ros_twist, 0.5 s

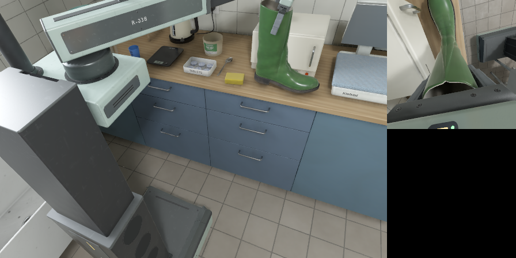R 737 -413 1219, 0 24 -97, -100 1 0, 85. Camera -414 -598 1758, 60 36 -71, 42 -90 -10

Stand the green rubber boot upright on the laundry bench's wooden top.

twist: {linear: {x: 0.001, y: -0.001, z: -0.035}, angular: {x: 0.03, y: 0.00, z: 0.00}}
gripper: {position: 0.076}
